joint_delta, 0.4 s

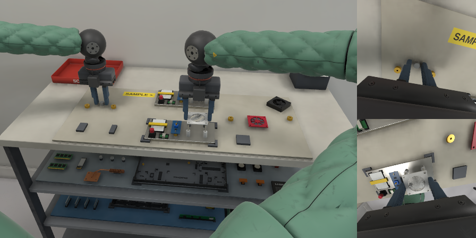R joints 114 45 -113 114 -77 78 -124, 700 -167 76, 0 0 -100, 16 -99 0, 59. L joints 104 43 -108 103 98 -79 66, 782 190 24, 0 0 -100, 14 -99 0, 26. Torso joints 483. Camera -11 -280 569, 79 19 -58, 24 -97 1

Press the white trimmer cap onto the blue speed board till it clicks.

R497500499501497497501488
